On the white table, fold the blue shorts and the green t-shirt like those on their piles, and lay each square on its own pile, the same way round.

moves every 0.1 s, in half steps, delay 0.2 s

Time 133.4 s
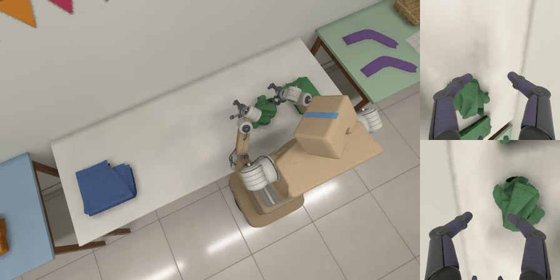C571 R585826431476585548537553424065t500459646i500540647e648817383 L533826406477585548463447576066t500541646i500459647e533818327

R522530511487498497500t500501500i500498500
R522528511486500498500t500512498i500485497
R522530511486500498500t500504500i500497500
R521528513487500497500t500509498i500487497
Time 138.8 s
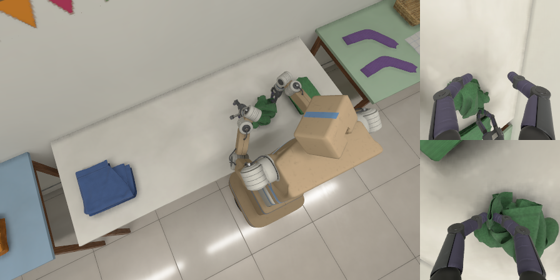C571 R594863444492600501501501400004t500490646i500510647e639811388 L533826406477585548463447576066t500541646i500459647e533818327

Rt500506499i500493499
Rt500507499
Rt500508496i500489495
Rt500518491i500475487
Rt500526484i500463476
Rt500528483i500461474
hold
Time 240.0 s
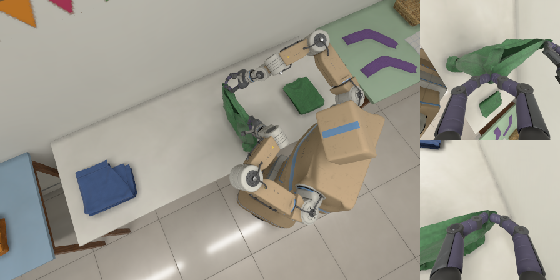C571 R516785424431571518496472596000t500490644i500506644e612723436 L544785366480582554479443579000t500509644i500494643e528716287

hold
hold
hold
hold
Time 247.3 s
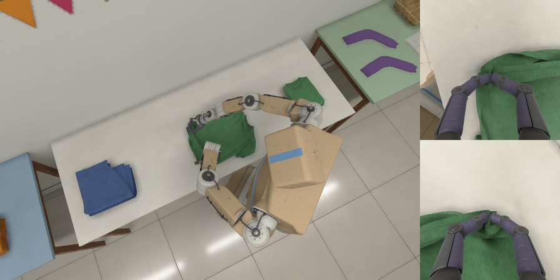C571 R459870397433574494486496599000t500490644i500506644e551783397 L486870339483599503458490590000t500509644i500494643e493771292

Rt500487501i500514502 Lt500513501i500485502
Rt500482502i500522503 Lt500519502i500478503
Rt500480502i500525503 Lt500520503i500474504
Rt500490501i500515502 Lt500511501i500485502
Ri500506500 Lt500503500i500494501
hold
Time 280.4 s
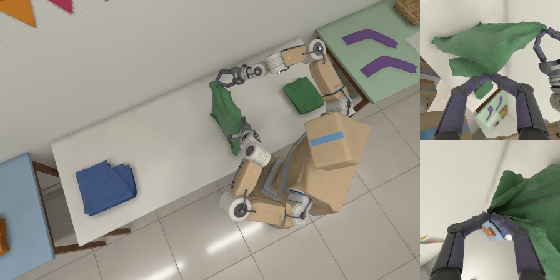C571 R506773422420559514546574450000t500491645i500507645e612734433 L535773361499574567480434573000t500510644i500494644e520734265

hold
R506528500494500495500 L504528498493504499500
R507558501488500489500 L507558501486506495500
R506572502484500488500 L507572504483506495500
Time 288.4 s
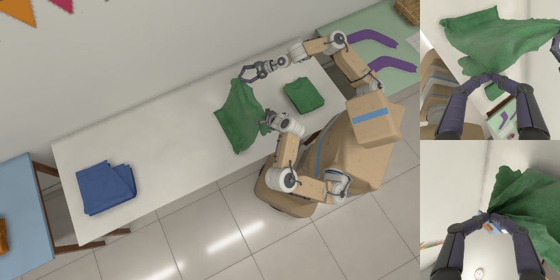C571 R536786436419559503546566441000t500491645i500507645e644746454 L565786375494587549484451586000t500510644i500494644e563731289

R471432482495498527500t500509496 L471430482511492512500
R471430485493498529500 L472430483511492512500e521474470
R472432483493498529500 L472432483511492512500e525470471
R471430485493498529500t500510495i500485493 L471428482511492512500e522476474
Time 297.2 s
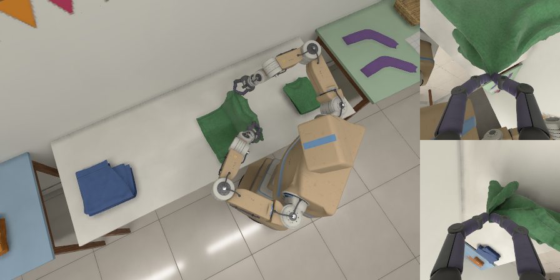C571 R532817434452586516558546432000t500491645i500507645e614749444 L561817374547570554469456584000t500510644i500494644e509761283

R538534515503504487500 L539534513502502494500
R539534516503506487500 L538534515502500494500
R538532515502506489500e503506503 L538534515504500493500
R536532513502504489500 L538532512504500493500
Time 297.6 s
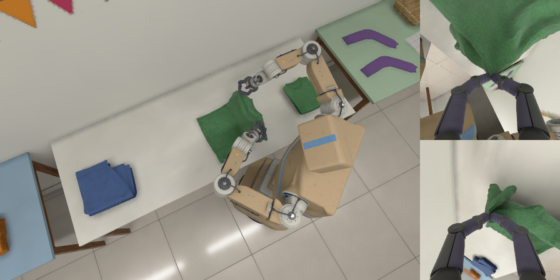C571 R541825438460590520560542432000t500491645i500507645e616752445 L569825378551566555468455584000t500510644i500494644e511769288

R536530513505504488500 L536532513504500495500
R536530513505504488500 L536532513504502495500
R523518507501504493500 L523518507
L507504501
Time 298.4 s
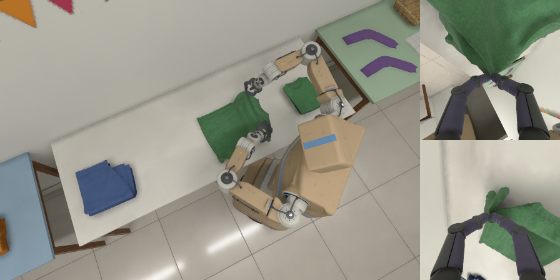C571 R551834443471593523561537430000t500491645i500507645e617755446 L579834382555562556467455583000t500510644i500494644e515780294

L500496497
L498496496
hold
hold
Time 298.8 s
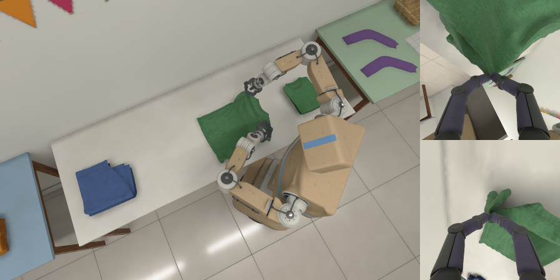C571 R551834443471593523561537429000t500491645i500507645e617755446 L579834382555562556467455583000t500510644i500494644e515780294

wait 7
R500496497
R498496496 L498496496 B499499500
R495496493 L495496493 B498498500
R495496493 L495498493 B498497500
R492496493 L492498493 B498496500
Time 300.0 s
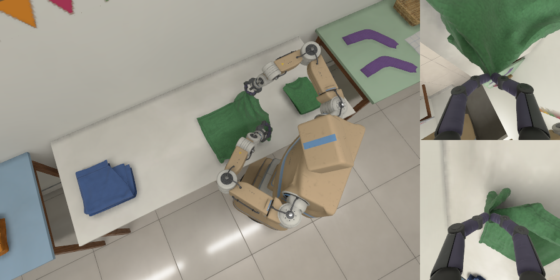C571 R550834443471593523561537430000t500491645i500507645e617755446 L579834382555562556467455583000t500510644i500494644e515780294

R490498494 L490498494 B497495500
R489498491 L488496492 B496494500
R488496489 L488496489 B495494500
R485496490 L485496490 B494493500
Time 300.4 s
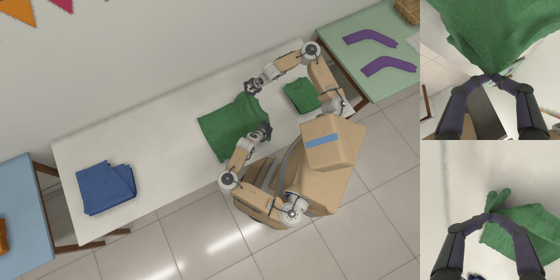C571 R550834443471593523561537429000t500491645i500507645e617755447 L579834382555562556467455583000t500510644i500494644e516780294

R484496488 L482498490 B494492500
R484496488 L481498488 B494491500
R481498488 L479498487 B493491500
R479498487 L479498487 B493490500
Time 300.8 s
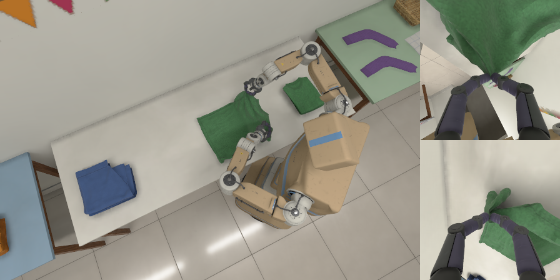C571 R550834443471593523561537429000t500491645i500507645e617754446 L579834382555562556467454583000t500510644i500494644e518780293

R478496486 L478496486 B493490500
R477496487 L475496486 B492489500
R476496484 L475498486 B491488500
R476496484 L476498484 B491488500
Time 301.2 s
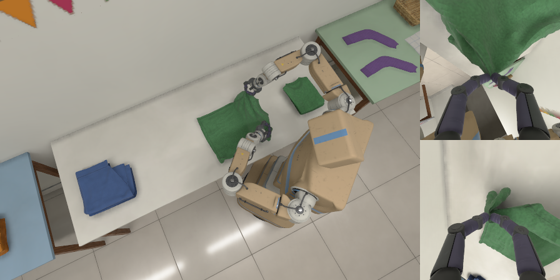C571 R550834443471593523561537429000t500491645i500507645e617754446 L578834382555562556467454583000t500510644i500494644e520779291

R474496485 L475498486 B491488500
R472496483 L472498483e492490482 B491487500
R472496483 L472498483 B491487500
R472496483 L472498483 B490486500
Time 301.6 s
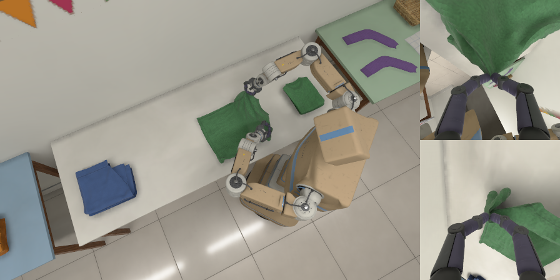C571 R550834443471593523561537429000t500491645i500507645e618755446 L579834382555562556467455583000t500510644i500494644e525779290

R472496483 L472496483 B490486500
R472496483 L469496484 B490486500
R472498483 L471498485 B490487500
R471498482502500501500 L469498484498500499500 B490486500
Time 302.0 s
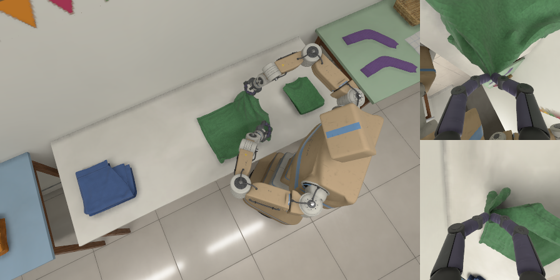C571 R550834443471593523561537429000t500491645i500507645e618755444 L579834382555562556467454582000t500510644i500494644e529777289

R472496483 L472498483 B490486500
R471496485 L472498483 B490486500
R472498483 L472498483 B489486499
R472496483 L471496485 B490486499
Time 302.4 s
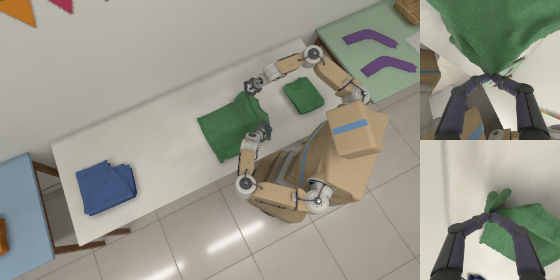C571 R550834443471593524561537430000t500491645i500507645e619755442 L578834382555562556466455583000t500510644i500494644e535776288

R474496485 L474496485 B490487500
R472498486 L472498486 B490487500
R475498486 L474498485 B491487500
R478496486 L475498486 B492488500
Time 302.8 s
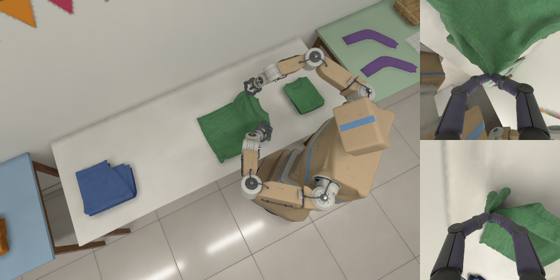C571 R550834443471593524561537430000t500491645i500507645e621756439 L579834382555562556466455583000t500510644i500494644e541775288

R477496487 L475498489 B491488500
R477496487 L477498487 B491488500
R481496486 L479496487 B492489500
R484498488 L482496490 B493490500
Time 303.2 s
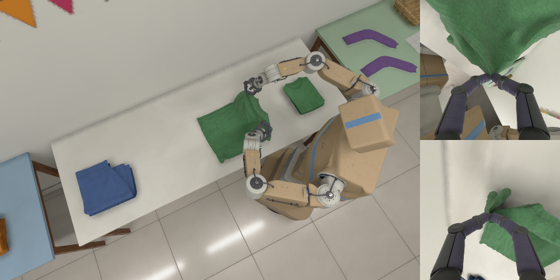C571 R550834443471593524561537430000t500491645i500507645e622757435 L579834383555562556466455583000t500510644i500494644e546774288

R481500488 L481498488 B493490500
R482498490 L482498490 B493491500
R487496491 L484496491 B494492500
R489496491 L487496491 B495492500
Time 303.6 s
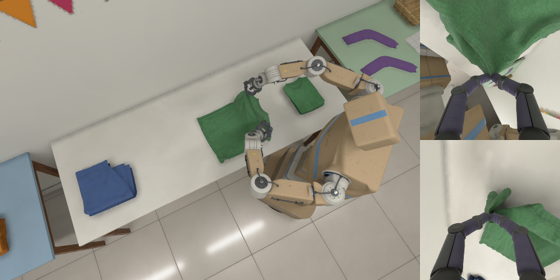C571 R550834444471593524561537430000t500491645i500507645e623759430 L579834383555562556466455583000t500510644i500494644e551774289

R490498494 L485498492 B495493500
R494498495 L490498494 B495494500
R495496493 L492498493 B496495500
R495496493 L494498495 B497495500
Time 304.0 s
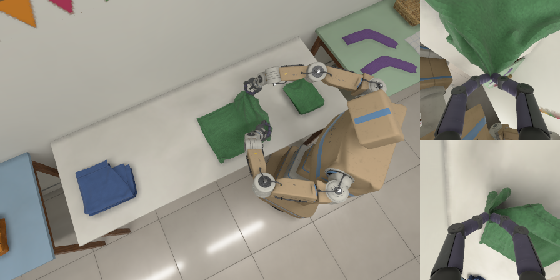C571 R550834444471593524561537430000t500491645i500507645e624761424 L579834383555562556466455583000t500510644i500494644e554773289

R498498496 L494496498 B498496500
R503498497 L497496497 B498497500
R505498497 L500498497
L501498498 B499499500
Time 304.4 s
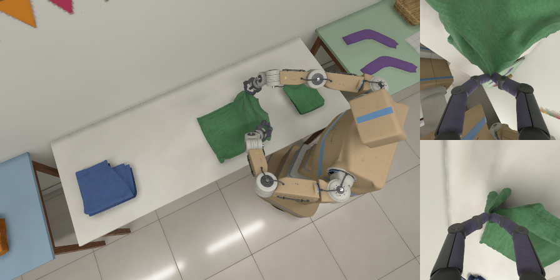C571 R550834444471593524561537430000t500491645i500507645e624764418 L579834383555562556466455583000t500510644i500494644e557773290

hold
hold
hold
hold
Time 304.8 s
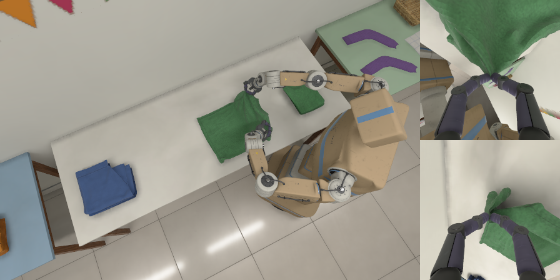C571 R550834444471593524561537430000t500491645i500507645e625765416 L579834383555562556466455583000t500510644i500494644e557773290

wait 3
R524514506496500502500 L514510505496502505500
R533524511492498503500 L526522510492504509500
R535522515488496505500t500510495i500485492 L534526516489504512500
R535524512488496505500t500509496i500486494 L532526512489504512500
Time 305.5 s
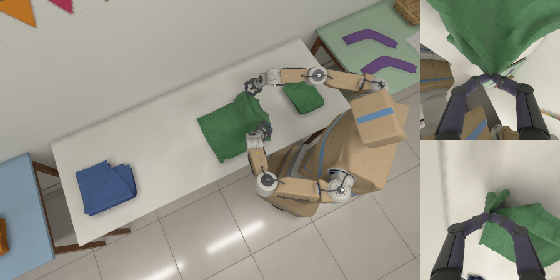C571 R552836444470593522560536429000t500491645i500507645e626764422 L580836383554564554468456584000t500510644i500494644e557773291

R535526509488496505500 L530526511489504512500
R535528509488496505500 L530524511491504511500
R533528511488498505500 L530526511491504511500
R533526511489498504500t500510496 L530526511489504512500
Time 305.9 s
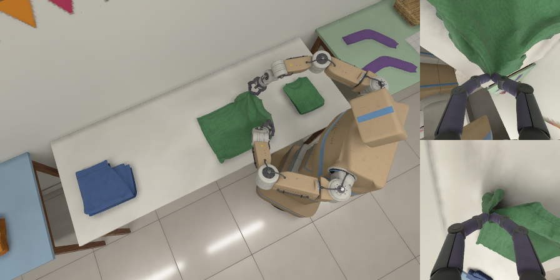C571 R558842447466593514561533428000t500491645i500507645e633765441 L587842386550572547474460588000t500510644i500494644e559772298

R533528511489496504500 L530526511489504512500
R530526511486496504500i500486493 L530526511491506511500
R530526511489498501500 L528524511492506509500
R528524511491500498500 L528522511492504509500
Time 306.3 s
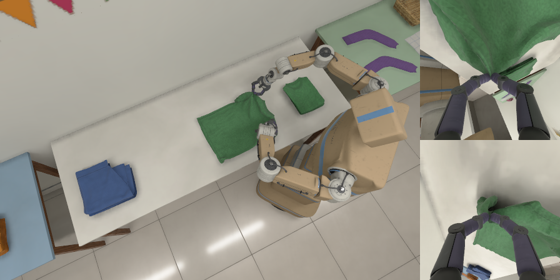C571 R565849449463593505561528426000t500491645i500507646e641769453 L593849389546580540480465592000t500510644i500494644e561772307

R528522511491502498500 L529522510493504508500
R528522511490502496500 L528522511496504507500
R529524510490500496500 L528524511496504507500
R528522511491500498500 L529524510493504508500
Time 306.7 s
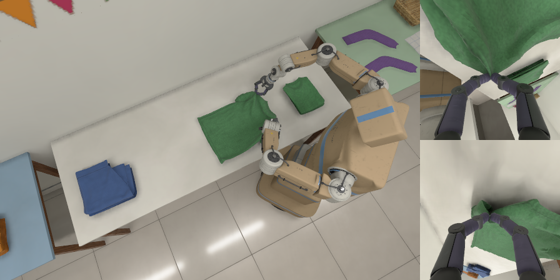C571 R570855452464593498561522424000t500491645i500507646e647773459 L598855391542584534486469594000t500510644i500494644e565773315

R528522511491500498500 L528522511493504508500
R525522508493500496500 L525520508493504508500
R514520505493500496500 L513520503495504506500
R504520498493500499500 L501522498496504505500
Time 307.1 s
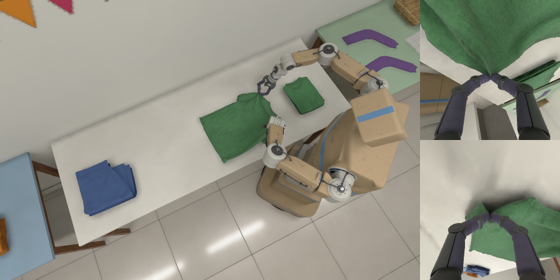C571 R576860455466594492562515423000t500491645i500507646e651776462 L604860394539588528491473596000t500510644i500494644e569775323

R497520495494500500500 L497522495497502503500
R497522495494500500500 L497522495497502503500
R497520495493500499500 L497520495497502503500
R497520497493500499500 L498520496496504505500
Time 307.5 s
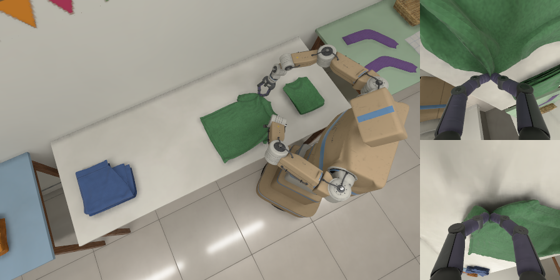C571 R576866455467594487562511422000t500491645i500507646e651780462 L604866394537590525494476597000t500510644i500493644e573777327

R498520496494500500500 L495520496
R498518496494500500500 L498520496497502503500
R504510498 L504512498500502500500
R514502502500502497500 L511502502503500497500
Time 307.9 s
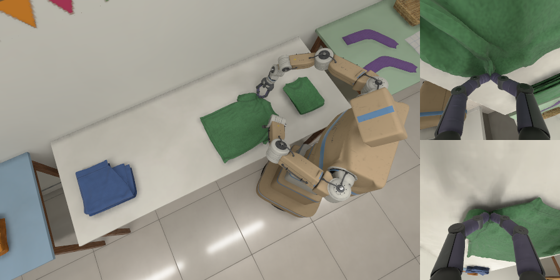C571 R575871455468593482562506422000t500491645i500507646e649783459 L603871394535591522496478598000t500510644i500493644e575779329

R519498503 L516498503502500494500
R517496505503500497500 L516498503502500494500
R516496503 L516498503504500495500
R516496503503500497500 L516498503504500495500
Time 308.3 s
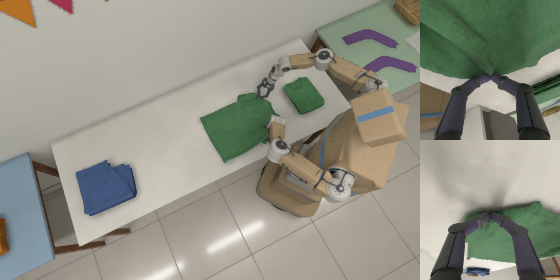C571 R578872456469593481562505421000t500491645i500507646e649784459 L606872395538590522496478597000t500510644i500493644e576781330

L510498501
hold
hold
hold
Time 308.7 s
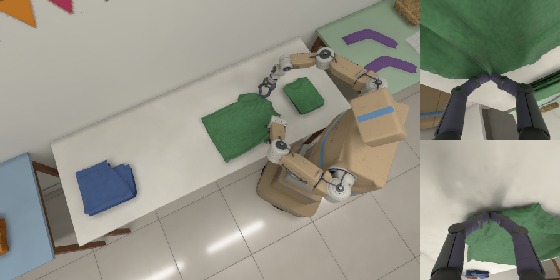C571 R580872457471594483562505422000t500491645i500507646e651784460 L608872396540589524496476597000t500510644i500493644e576782330

hold
hold
R502496494
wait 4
Rt500508496i500488494 Lt500483491i500525485
Rt500498499i500499498 Lt500495497i500509495
Rt500488500i500512500 Lt500510501i500490501
Rt500485501i500517501 Lt500515502i500483502
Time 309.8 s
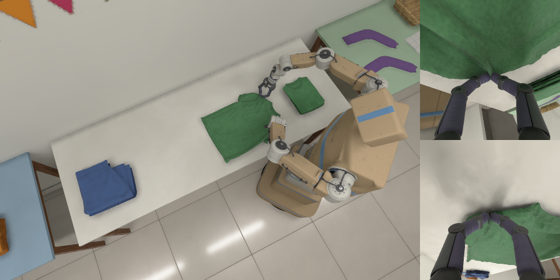C571 R580872457471594483562505422000t500491645i500507646e650784460 L608872396540588524496476597000t500510644i500493644e576782330

Rt500486501i500517502 Lt500516502i500479503
Rt500493501i500510501 Lt500509501i500487502
Rt500498500 Lt500502501i500495501
Ri500501500
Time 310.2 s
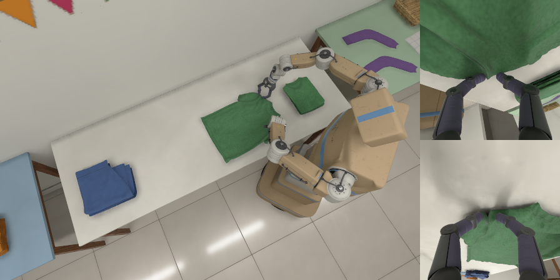C571 R580872457471594483562505422026t500477646i500520646e650784460 L608872396540588524496476597025t500522646i500481646e576782330

Lt500499500
R503494497
L501496498
L501494498
hold
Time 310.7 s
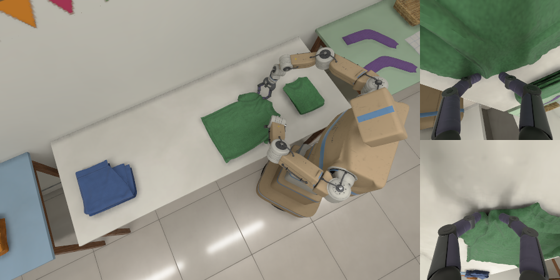C571 R580872457471594483562505422032t500475646i500524646e651783460 L608872396540588524496476597032t500524646i500476647e576782330

L501496496
hold
R503494497
R504484498 L503484497
